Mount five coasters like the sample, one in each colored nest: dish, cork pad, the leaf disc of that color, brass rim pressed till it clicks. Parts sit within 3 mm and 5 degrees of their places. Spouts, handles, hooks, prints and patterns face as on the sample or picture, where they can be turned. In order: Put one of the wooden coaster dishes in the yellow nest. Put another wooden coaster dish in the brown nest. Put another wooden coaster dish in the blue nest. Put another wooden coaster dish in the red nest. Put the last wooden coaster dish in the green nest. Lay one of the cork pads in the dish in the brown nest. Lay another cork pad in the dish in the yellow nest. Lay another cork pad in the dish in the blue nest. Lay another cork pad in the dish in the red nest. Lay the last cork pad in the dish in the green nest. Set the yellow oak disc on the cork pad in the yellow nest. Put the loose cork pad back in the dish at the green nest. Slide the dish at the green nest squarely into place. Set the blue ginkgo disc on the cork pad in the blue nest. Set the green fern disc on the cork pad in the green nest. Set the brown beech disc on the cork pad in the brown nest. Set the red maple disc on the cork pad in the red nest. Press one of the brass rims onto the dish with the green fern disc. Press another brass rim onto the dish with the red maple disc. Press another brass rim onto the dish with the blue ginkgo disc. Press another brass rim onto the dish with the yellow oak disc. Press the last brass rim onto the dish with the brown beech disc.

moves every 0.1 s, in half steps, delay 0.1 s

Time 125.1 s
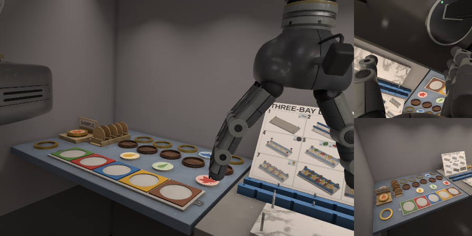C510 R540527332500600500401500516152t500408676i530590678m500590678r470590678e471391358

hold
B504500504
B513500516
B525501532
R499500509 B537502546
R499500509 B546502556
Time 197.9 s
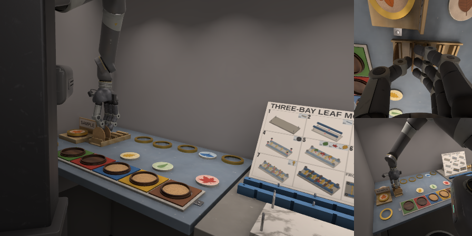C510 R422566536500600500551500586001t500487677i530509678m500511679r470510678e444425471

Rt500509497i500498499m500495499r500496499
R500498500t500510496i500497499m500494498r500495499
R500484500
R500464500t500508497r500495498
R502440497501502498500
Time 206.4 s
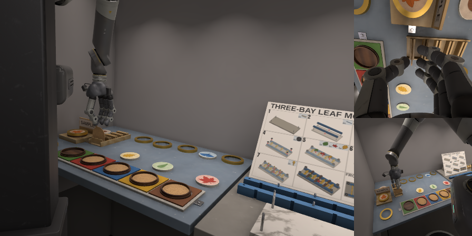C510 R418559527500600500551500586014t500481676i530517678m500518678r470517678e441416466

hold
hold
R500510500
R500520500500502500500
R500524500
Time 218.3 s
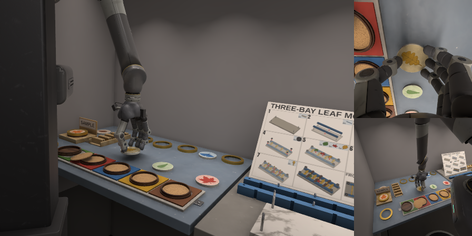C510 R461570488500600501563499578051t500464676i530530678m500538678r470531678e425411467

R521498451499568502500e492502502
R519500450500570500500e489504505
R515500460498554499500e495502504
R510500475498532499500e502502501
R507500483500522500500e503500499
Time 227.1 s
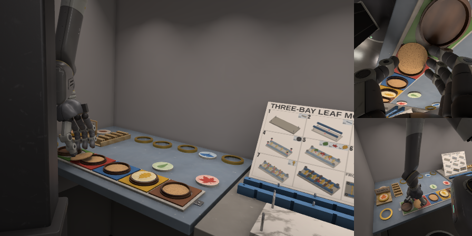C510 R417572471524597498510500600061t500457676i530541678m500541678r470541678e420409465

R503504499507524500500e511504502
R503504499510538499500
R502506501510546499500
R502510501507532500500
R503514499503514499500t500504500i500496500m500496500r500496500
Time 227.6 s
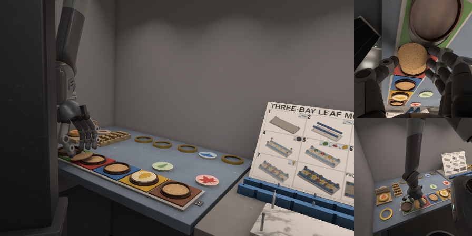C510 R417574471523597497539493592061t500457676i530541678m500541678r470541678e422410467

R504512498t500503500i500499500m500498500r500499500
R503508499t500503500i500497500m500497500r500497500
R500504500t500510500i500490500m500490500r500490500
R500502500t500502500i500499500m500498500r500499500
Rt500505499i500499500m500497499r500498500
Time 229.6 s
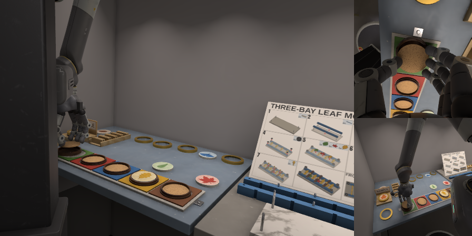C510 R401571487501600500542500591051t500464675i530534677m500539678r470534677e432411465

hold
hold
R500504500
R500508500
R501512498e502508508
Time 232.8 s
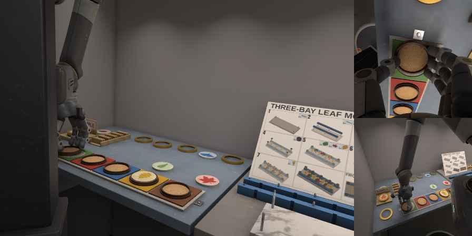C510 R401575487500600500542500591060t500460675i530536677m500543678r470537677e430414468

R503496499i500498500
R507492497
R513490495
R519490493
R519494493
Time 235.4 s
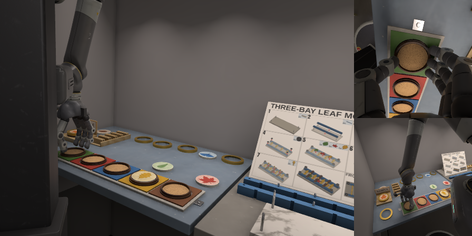C510 R406574485500600500543500590062t500456676i530542678m500542678r470541679e434411464

R568482514499512502500e566494470
R596492519499520502500e582502468
R611498522500522500500e584508465
R618500522500524500500e582512464
R618500522500524500500e578514463
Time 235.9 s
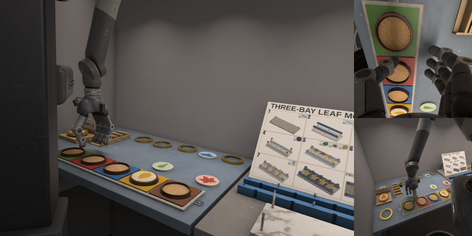C510 R429570489500600500557500582062t500456676i530541678m500541678r470541678e454411455

R617500523500524500500e572516461
R617502523501524498500e566520463
R617500523501522498500
R617500523500522500500
R617500523500524500500
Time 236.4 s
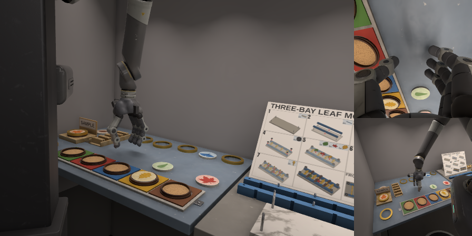C510 R462570496500600500574500567062t500456676i530541678m500541678r470541678e473417444

R618500522501524498500e546530471
R618500522501524498500e544532474
R618500522501524498500e539536481
R617500523501522498500e536538486
R617500523501522498500e533542491
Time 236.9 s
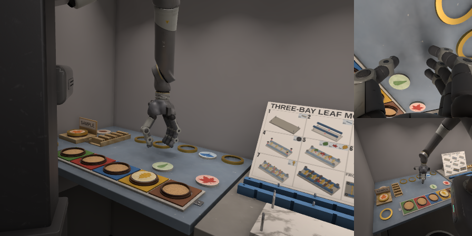C510 R495571501499600500588500548062t500456676i530541678m500541678r470541678e486427438

R617500523501524498500e529546496
R617500523501524498500e526552501
R617500523501522498500e523556506
R614502521501522498500e519560511
R596512519499520497500e516566516
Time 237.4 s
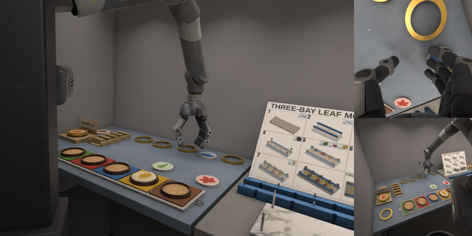C510 R528571508499600500596501528062t500456676i530541678m500541678r470541678e493443438

R572522515499514497500e510562517
R539530510501508498500
R517530504
R502518501
R499504502
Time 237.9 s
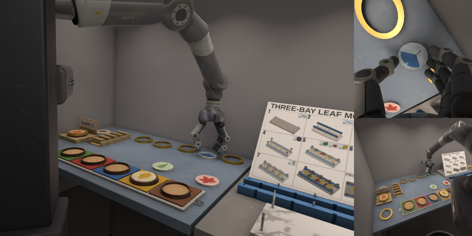C510 R542577510499600500598501519062t500456676i530541678m500541678r470541678e495455441

hold
hold
R500506500
R500512500t500504500i500496500m500496500r500496500
R500514500i500498500m500498500r500498500
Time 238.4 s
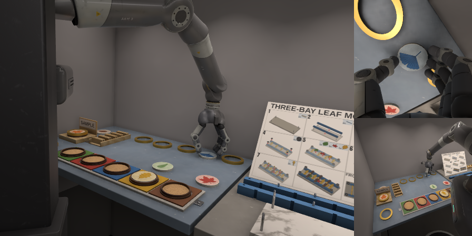C510 R542579510500600500598500519060t500457676i530541678m500541678r470540678e495456442

R500510500i500497500m500497500r500497500
Rt500510500i500490500m500490500r500490500
R498504499t500504499i500497499m500498500r500498500
Rt500510498i500495499m500494499r500495499
Rt500514496i500495498m500492498r500495498
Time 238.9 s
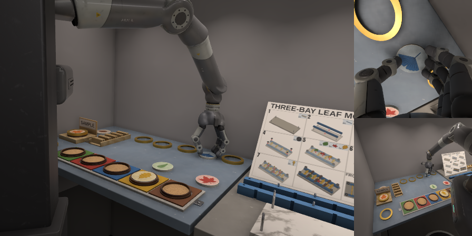C510 R542580510500600500598500519051t500463676i530534678m500537678r470534678e495456442

Rt500515496i500494498m500490498
R498502499i500495499
R498488499i500498500
R497472498500498500500
R488454489500486500500m500489498
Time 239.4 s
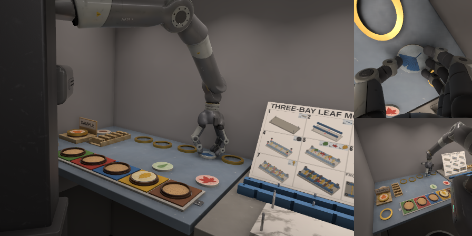C510 R541577510501600500598499519051t500465675i530530677m500539678r470532677e494454441

R473446479499470502500
R454462469499452502500
R439484459500438500500e504446455
R432496454500432500500
R434498455499430502500
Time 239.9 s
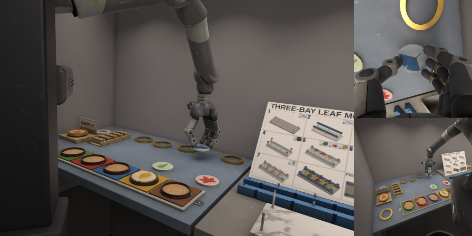C510 R528569501501600501578499563051t500465675i530530677m500539678r470533677e494438431

R434498455499430502500
R432500454499432502500
R432500454499432502500e498470467
R433500453499430502500e498474467
R435500454499430502500e496474471
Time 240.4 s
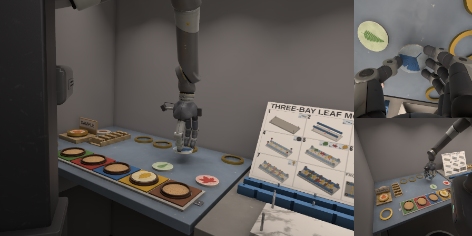C510 R509569488500600501521499598051t500465675i530530677m500539678r470533677e493428422

R434498455499432502500e494474477
R432500454499432502500e493476478
R432500454500432500500e491476482
R434500455500432500500e491478484
R434498455499432502500e489478488
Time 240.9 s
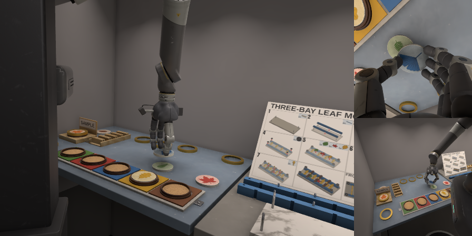C510 R490569476500600501455499589051t500465675i530530677m500539678r470533677e490420416

R433500453497432501500e488480492
R435500454500432500500
R434500455500432500500
R432500454499430502500
R432500454499430502500e484482506
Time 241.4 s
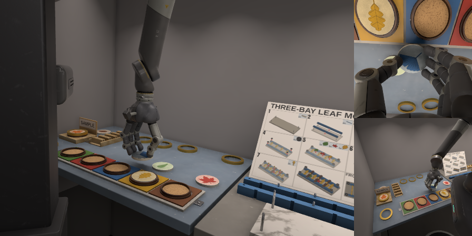C510 R471569463500600500409500541051t500465675i530530677m500539678r470533677e486414416

R434500455500432500500e483484510
R439502459500438500500e483486515
R448504463497446501500e486492517
R465512477497466501500
R483518489500484500500
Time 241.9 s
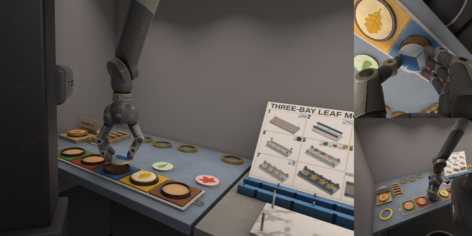C510 R457570453500600500401500489051t500465675i530530677m500539678r470533677e482411420

R495514497
hold
hold
R501502498500502500500
R502508497
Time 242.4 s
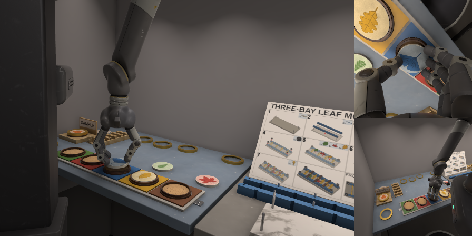C510 R456572452500600500401500487051t500465675i530530677m500539678r470533677e484413421

R502512497
R501514498
R500514500
R500512500
hold
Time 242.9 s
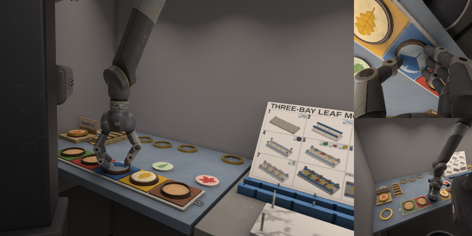C510 R456576452500600500401500487051t500465675i530530677m500539678r470533677e486417422

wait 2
Rt500511497i500499499m500490498r500496499
R500498500t500503499i500504500m500495499r500501500
R500496500t500495500i500509501m500500499r500507501
R500494500t500492501i500510502m500502500r500508501
R502484501500502500500t500491501i500508501r500507501
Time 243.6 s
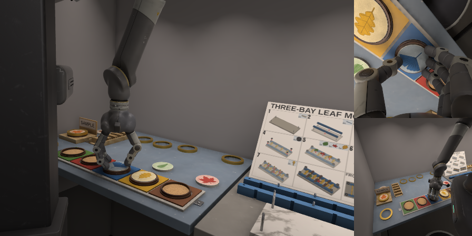C510 R456575452500600500401500487052t500463675i530535678m500538678r470536678e486416422

R509476504t500494500i500504500
R533478515500506500500
R559486527500514500500t500499500e499488480
R582494539500518500500e516506472
R598498544500520500500e527520470
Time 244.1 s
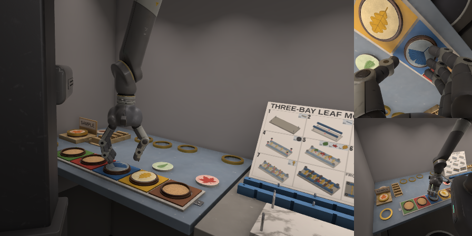C510 R466571456500600500400500495061t500456676i530541678m500541678r470541678e484412418

R603500548500522500500e531528472
R601502546500522500500e531534480
R582512539500518500500e529538493
R560524529501514498500e525538505
R535532516
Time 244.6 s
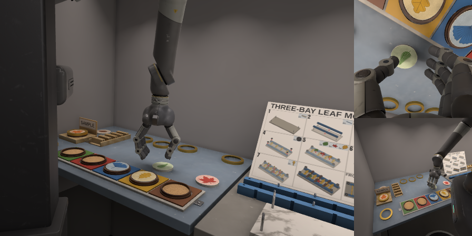C510 R491572468499600499401499514061t500456676i530541678m500541678r470541678e493422413

R513530506501502498500
R502516501
hold
hold
hold
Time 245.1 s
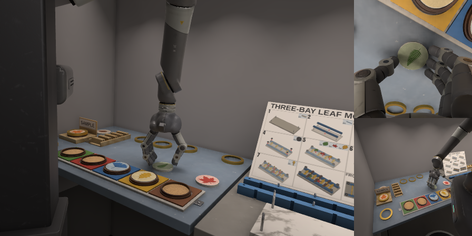C510 R495577470500600500401500516061t500456676i530541678m500541678r470541678e494426415

R500506500
R498512499t500504500i500496500m500496500r500496500
R498514499t500503500i500499500m500498500r500498500
R499510502t500507499i500496500m500496500r500496500
R499506502t500507500i500493500m500493500r500493500
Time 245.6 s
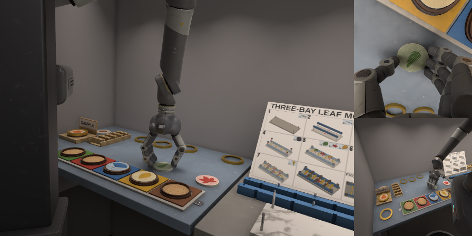C510 R494580469500600500401500516057t500458676i530539678m500538678r470539678e495427416

R500504500t500504500i500497500m500498500r500498500
Rt500506499i500497499m500496499r500497499
Rt500511498i500496499m500493499r500496499
Rt500514496i500494498m500491498r500493498
R500502500i500495499
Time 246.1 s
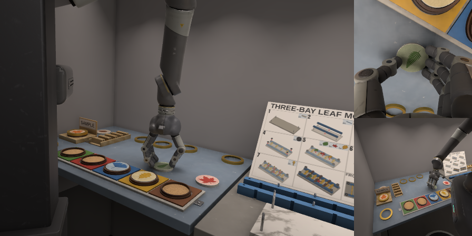C510 R494580470500600500401500516051t500464675i530532677m500538678r470531677e495427416

R497490501
R494472501
R479454503
R461448505498498499500
R430464511498496499500e471464514
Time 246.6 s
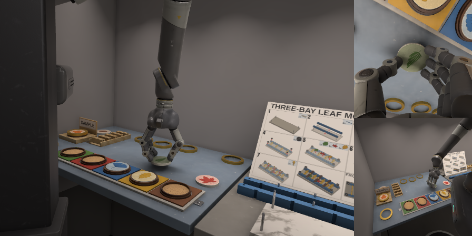C510 R490571470500600500401500516051t500465675i530532677m500539678r470531677e490420415

R404484517500496500500
R391496518500496500500
R388498519500494500500
R388500519499494502500e469494556
R390500517499496502500
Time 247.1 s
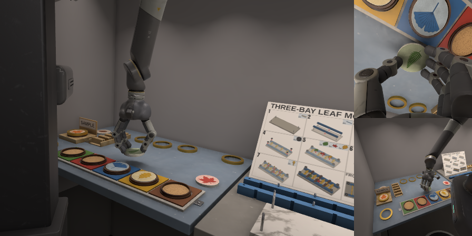C510 R461569475501600500401501511051t500465675i530532677m500539678r470531677e481415430

R390500517501496503500
R387500521502494501500e459502561
R387500521500494500500e459508561
R388500516499494502500e456510562
R390498517e453512560
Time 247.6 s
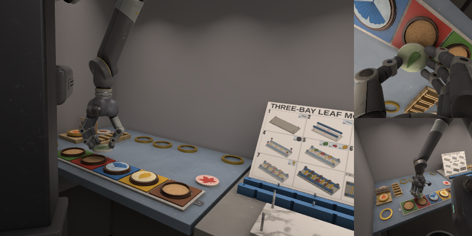C510 R430569481500600500400500506051t500465675i530532677m500539678r470531677e469415447

R391500518500496500500e453516560
R402502516500496500500e455518552
R421504514502496501500e462516542
R449510507501496503500
R479516503
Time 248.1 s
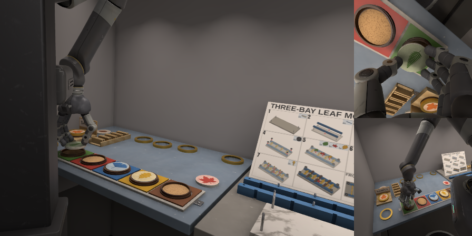C510 R406570485500600500400500503051t500465675i530532677m500539678r470531677e457420461

R494512501
R500504500
hold
hold
R502504501
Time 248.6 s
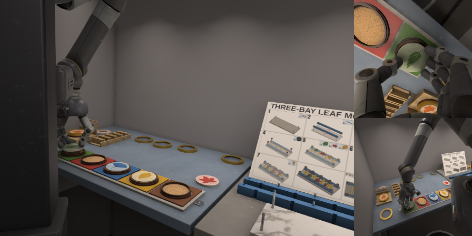C510 R405572485499600500400499503051t500465675i530532677m500539678r470531677e457422462

R502508501
R500512500
R501514498
R501514498
R500512500
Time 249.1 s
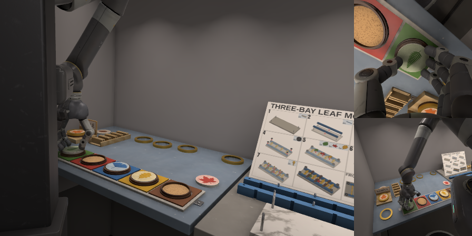C510 R406575485499600500400499503051t500465675i530532677m500539678r470531677e457424464

R500508500501502498500
R500502500
hold
hold
hold
hold
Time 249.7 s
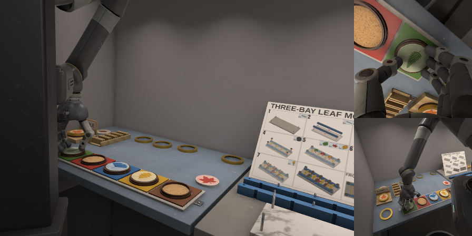C510 R405576485500600500400500503051t500465675i530532677m500539678r470531677e457424464

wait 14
R500500500m500490499r500498500
R500498500t500506498i500501500m500493499r500501500
R500496500t500498500i500505501m500498500r500506501
R500492500t500492501i500508501m500501500r500510501
R500480500t500491501m500502500
R500462500i500505500
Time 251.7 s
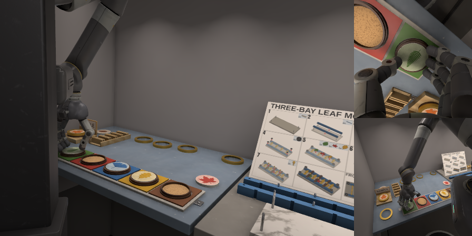C510 R405574485500600500400500503056t500460676i530539678m500540678r470539678e456422463

R501430498e509450455
R502404501t500499500e512436436
R502404508497496501500e507440435
R500418524497492501500e507458450
R499448559500482500500e510494485
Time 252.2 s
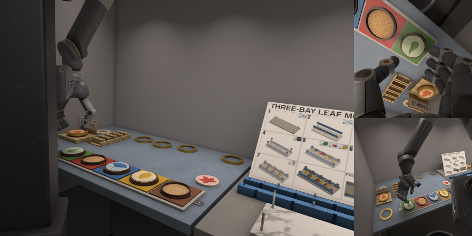C510 R406551487500600500400500500061t500457676i530541678m500541678r470541678e458408448

R502478590500474500500
R503496610497468501500
R502500619500464500500
R501500621500464500500e497554551
R502500619501464498500e491558552
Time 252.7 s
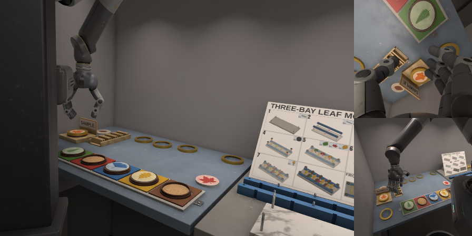C510 R406548517500600499405499470061t500457676i530541678m500541678r470541678e459419459

R503500620503464499500
R502500622503464499500
R502500619503464499500
R502500619503464499500e463562552
R501500616503466499500e457564550
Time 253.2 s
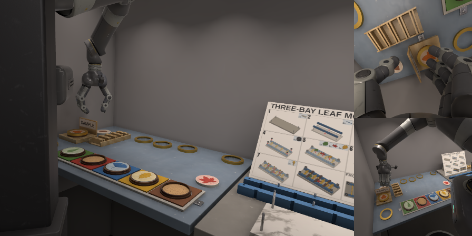C510 R407548550500600499421499439061t500457676i530541678m500541678r470541678e451435474

R502500612503466499500e449564547
R501508599503470499500
R501518588503474499500
R502538572504478498500
R500568546504486498500
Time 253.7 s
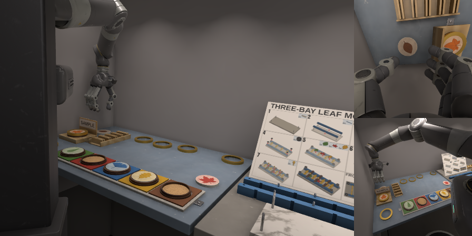C510 R408552576500600499440499420061t500457676i530541678m500541678r470541678e435455486

R500592522503494499500
R501598510503498499500
R501588503
R500564500e498544503
R500536500
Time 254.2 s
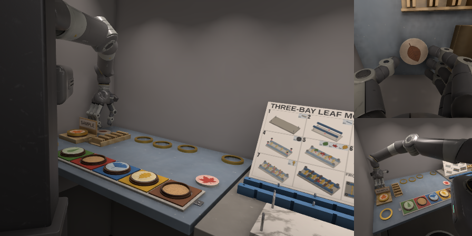C510 R408576579500600499442499419061t500457676i530541678m500541678r470541678e429473489

R500514500
R500502500
hold
hold
R503498495
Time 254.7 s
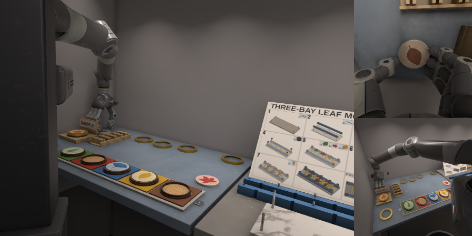C510 R408577579500600500442500419061t500457676i530541678m500541678r470541678e429474489

R505500489
R504506493
R501512498t500504500i500496500m500496500r500496500
R498514499i500498500m500498500r500498500
R500510500t500503500i500497500m500497500r500497500
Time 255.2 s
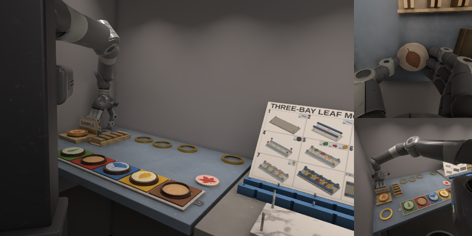C510 R408579577500600500442500419057t500459676i530539678m500539678r470539678e431474488

Rt500510500i500490500m500490500r500490500
Rt500503500i500498500m500498500r500498500
Rt500510498i500496499m500494499r500495499
R502506501t500513496i500495498m500492498r500495498
Rt500514496m500490498r500494498
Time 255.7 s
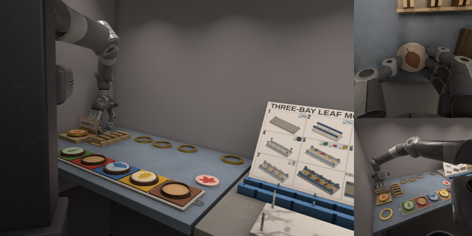C510 R409580577500600500442500419050t500465675i530533677m500539678r470532677e431474488

R500502500
R499486497
R501466498
R509440494
R518430483
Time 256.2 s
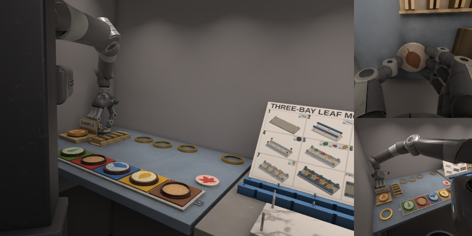C510 R409573577500600500442500419050t500465675i530532677m500539678r470531677e433468488

R546446464e570438475
R571474442
R589492429
R591498422499504502500
R587500414499510502500
